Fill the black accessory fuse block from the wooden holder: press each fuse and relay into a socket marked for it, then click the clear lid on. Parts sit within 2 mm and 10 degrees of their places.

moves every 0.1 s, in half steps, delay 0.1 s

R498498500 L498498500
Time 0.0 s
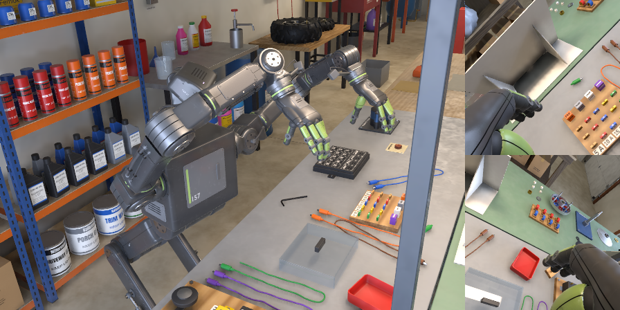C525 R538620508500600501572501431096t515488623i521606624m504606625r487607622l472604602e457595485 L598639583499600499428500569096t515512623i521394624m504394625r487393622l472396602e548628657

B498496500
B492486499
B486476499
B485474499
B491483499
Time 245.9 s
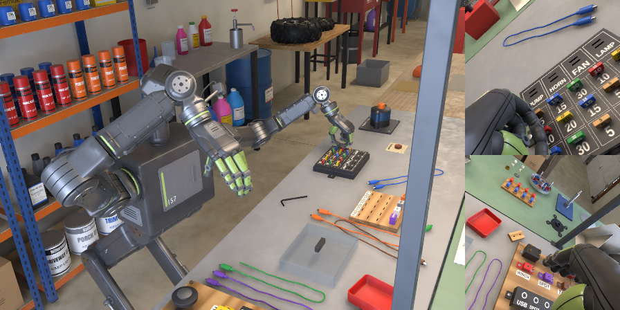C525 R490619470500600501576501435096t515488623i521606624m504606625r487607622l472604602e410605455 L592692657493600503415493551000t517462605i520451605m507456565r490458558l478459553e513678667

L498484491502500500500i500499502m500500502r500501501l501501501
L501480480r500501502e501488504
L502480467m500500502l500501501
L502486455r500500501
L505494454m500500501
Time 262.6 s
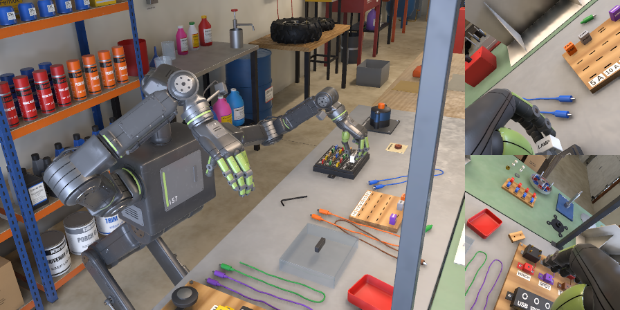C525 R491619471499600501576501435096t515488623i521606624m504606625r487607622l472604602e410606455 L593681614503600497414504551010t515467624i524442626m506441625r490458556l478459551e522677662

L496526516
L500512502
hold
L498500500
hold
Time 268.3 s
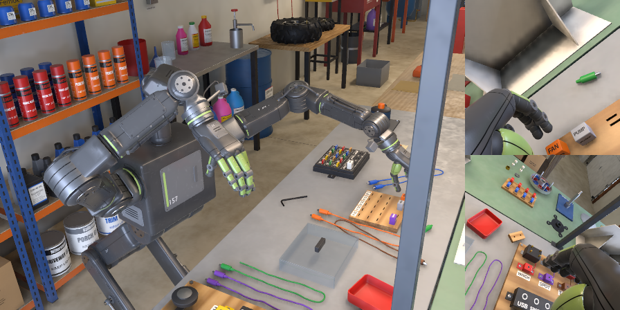C525 R491620471499600501576501435096t515488623i521606624m504606625r487607622l472604602e410605455 L622686560503600498415503553026t515474624i524433625m507432625r490460566l478460559e547627627

L498514501
L498516500
L496516499
L496512499
L498506500
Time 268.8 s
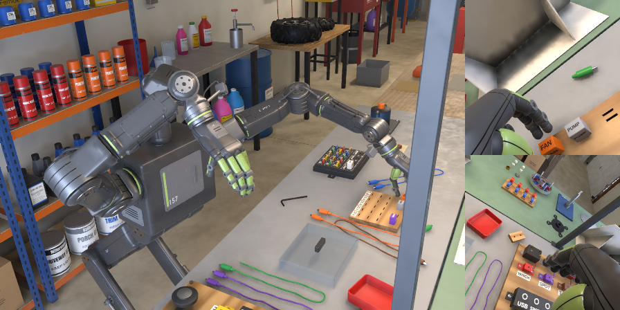C525 R491620471499600501576501435096t515488623i521606624m504606625r487607622l472604602e410605455 L622691560503600498415503552026t515474624i524433625m507432625r490460566l478460559e547628627

L498502500
hold
hold
Lt500496500i500505500m500505500
hold
Lt500496500i500505500m500505500
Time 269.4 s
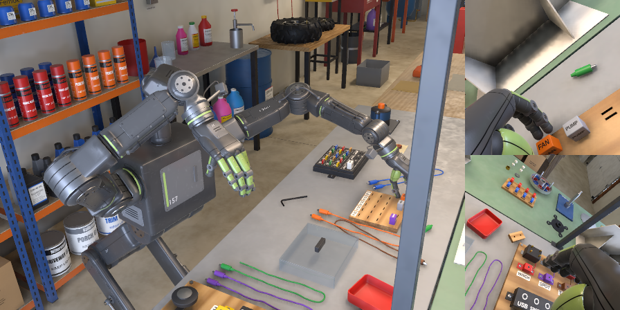C525 R491620471499600501576501435096t515488623i521606624m504606625r487607622l472604602e410605455 L622691560503600498415503552020t515471624i524436626m507436625r490460566l478460559e547629627

L498498501t500496500i500506500m500505500
Li500505500m500505500
Lt500496500i500506500m500505500
Lt500496499i500503499m500502499
Lt501488496i499506497m499505497r500500498l501500498
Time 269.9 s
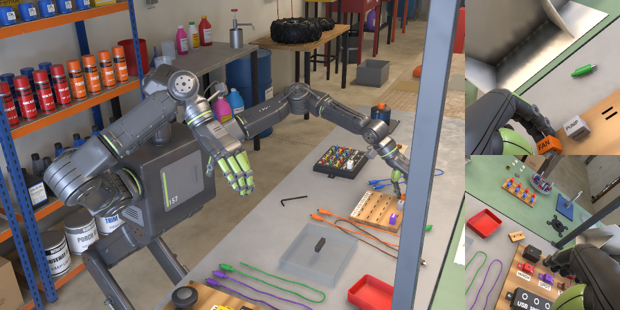C525 R491620471499600501576501435096t515488623i521606624m504606625r487607622l472604602e410605455 L622691560503600498415503552013t515469625i524441626m507441626r490460566l478460559e547629627

L496498499t502479492i498509495m499508495r500500497
Lt502477492i498511496m499510496l501500497
Lr500500497
Lm500510496r500500497l500500498
Ll500500498
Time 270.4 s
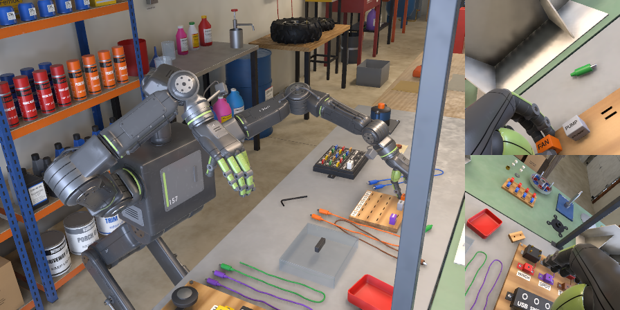C525 R491620471499600501576501435096t515488623i521606624m504606625r487607622l472604602e410605455 L622692560503600498415503552010t515467624i524441625m506441625r490460562l479460556e547629627

Lr500500497l500500498
hold
Lr500499497l500499498
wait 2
L496496501t503479492r499499498l500499498
hold
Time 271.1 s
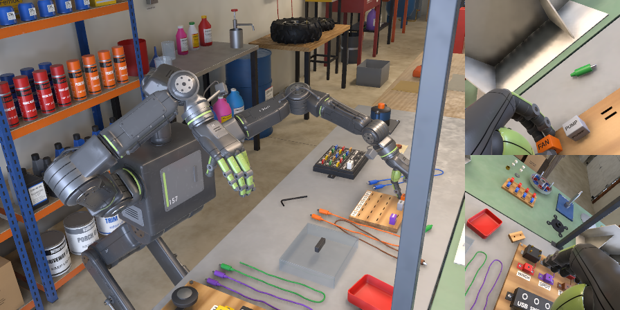C525 R491620471499600501576501435096t515488623i521606624m504606625r487607622l472604602e410605455 L622692560503600498415503552010t515467624i524441625m507441625r490459557l479459553e547629627

hold
Lr500498499
hold
hold
L498490500
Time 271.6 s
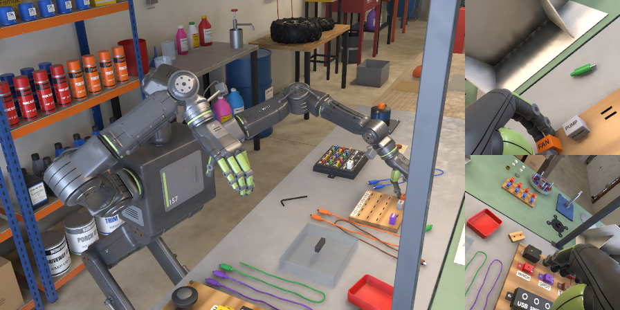C525 R491620471499600501576501435096t515488623i521606624m504606625r487607622l472604602e410605455 L622691560503600498415503552010t515467624i524441625m507441625r490457555l478458551e547629627

L498480501
L495462505
L490446514
L482442541
L471446569
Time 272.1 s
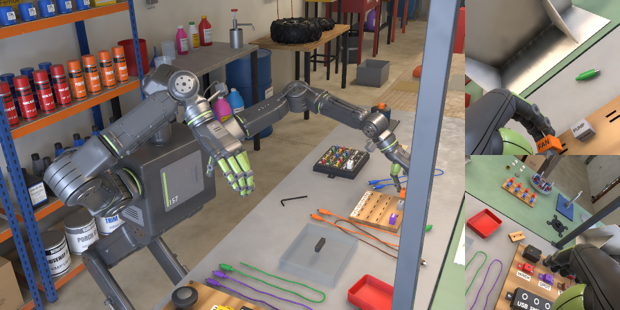C525 R491620471499600501576501435096t515488623i521606624m504606625r487607622l472604602e410605455 L621683563503600498415503553010t515467624i524441625m507441625r490457555l478458551e544627632

L467462587
L464476592
L463488596
L461494594
L461500594
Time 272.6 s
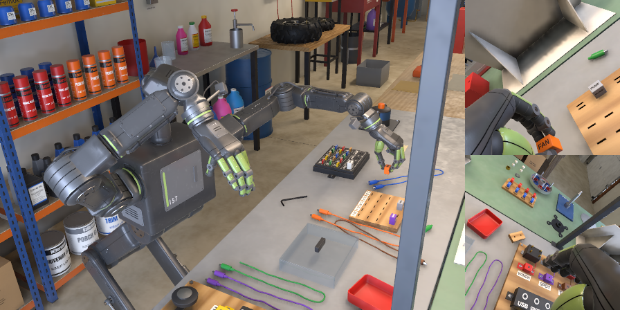C525 R491619471499600501576501435096t515488623i521606624m504606625r487607622l472604602e410605455 L614676584503600498415504552010t515467624i524441625m507441625r490457555l478458551e536635650

L461500594
L461502594501498502500e471610528
L463506594e472596516
L463512596
L464516588
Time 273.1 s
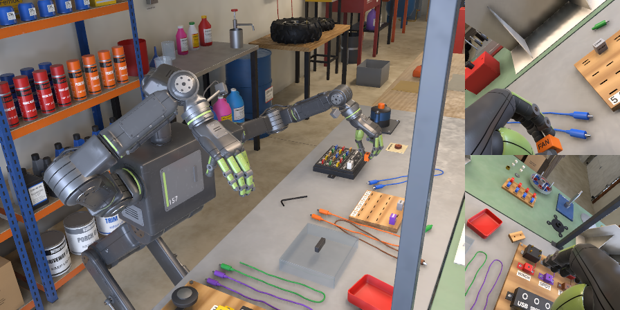C525 R491619471499600501576501435096t515488623i521606624m504606625r487607622l472604602e410606455 L603677612503600497414504552010t515467624i524441625m507441625r490457555l478458551e526669661

L473530570
L483536545
L491530520
L497518505
L498508500
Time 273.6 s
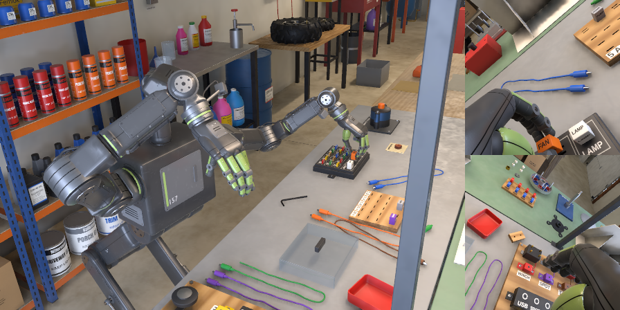C525 R491619471499600501576501435096t515488623i521606624m504606625r487607622l472604602e410606455 L598684625503600498414504552010t515467624i524441625m507441625r490457555l478458551e521681661

hold
hold
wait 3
L500498498
hold
hold
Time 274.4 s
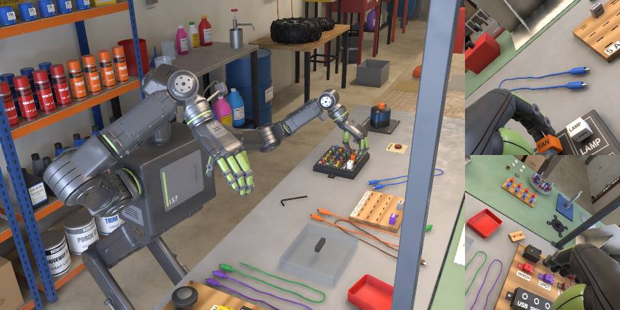C525 R491619471499600501576501435096t515488623i521606624m504606625r487607622l472604602e410606455 L598685625503600498414503552010t515467624i524441625m507441625r490457555l478458551e521681661

L499498498
Lt504479492i497512496m498511495
hold
L498500500500498498500
L500500500499496498500
L500500498
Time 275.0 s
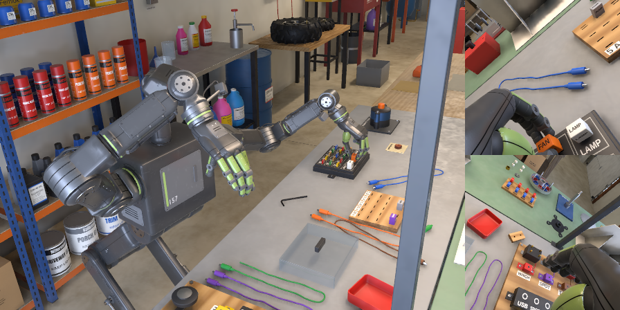C525 R491619471499600501576501435096t515488623i521606624m504606625r487607622l472604602e410606455 L598686625503600498414504551010t517467624i523441626m506442625r490457555l478458551e520682661

L499502498
L498506500
L500510500t501479492m500509495
L500512500501500502500
hold
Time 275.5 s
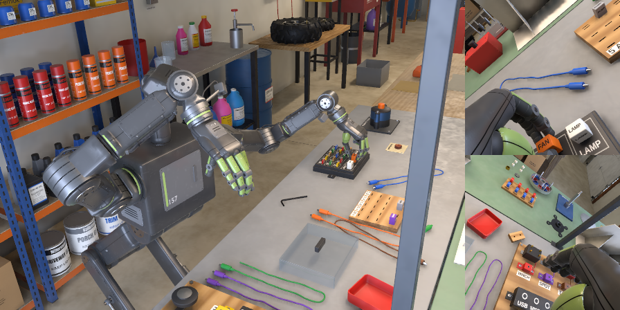C525 R490619471500600501576501435096t515488623i521606624m504606625r487607622l472604602e410605455 L598686625504600498414505550010t516467624i523441626m506441625r490457555l478458551e520682661

hold
hold
L498510501498500500500t503475490i498514494m499512494
L498516501496500499500t504470487i497516493m499514493
L497530503498500501500t504469486i497517493m499515493
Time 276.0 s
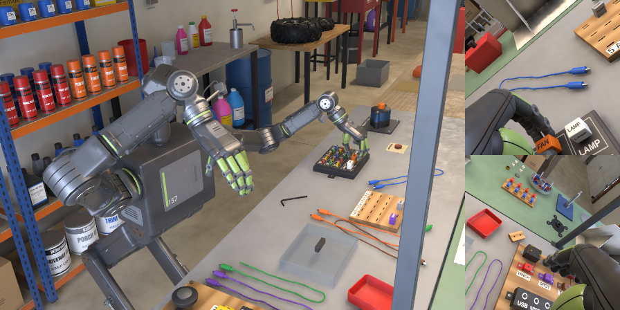C525 R490619471500600501576501435096t515488623i521606624m504606625r487607622l472604602e410605455 L598687625505600497414506550010t515467624i524442625m506441624r490457555l478458551e520683661

L499544504
L501544504501500506500
hold
L501534504502500507500
hold
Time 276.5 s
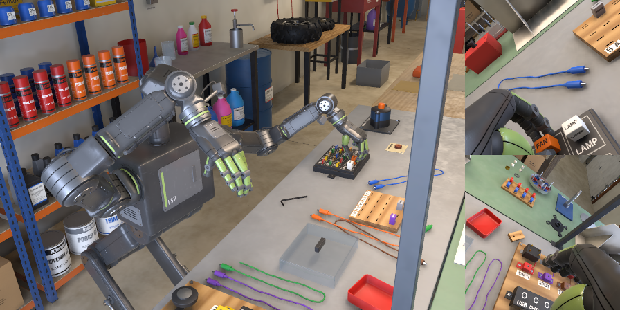C525 R490619470500600501576501435096t515488623i521606624m504606625r487607622l472604602e410605455 L598688625505600495414507551009t515466623i523441625m505441624r490457555l478458551e519684660

L501532504t503477491i498513495m501511495
L500522502501500502500t501492498i499504499m500504499
L500508500500500500500t500501500i500499500m500499500
L498500500t500503500i500497500m499497500
L498494500500500500500t500505500i500495500m499495500
L499486498t500507500i500492499m500493500r500502504l500500503
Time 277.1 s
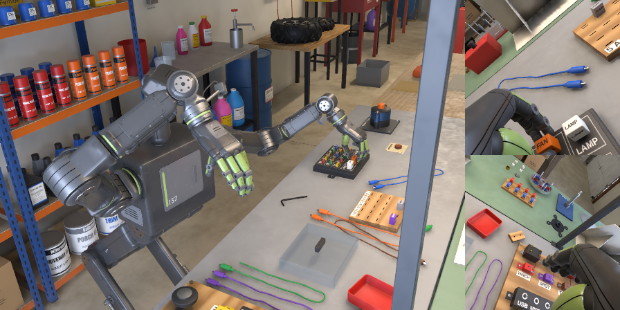C525 R491619471499600501576501435096t515488623i521606624m504606625r487607622l472604602e410605455 L598688625505600496414506551015t515468624i523438626m505438625r490457555l478458551e519685660

L497476495t500505501i500494500m501495501l500501503
L497460485i501497500r500502507l501502506
L499448469m501500500r500500504l500501504
L503452437r500500502
L507464409r500500502l500500502
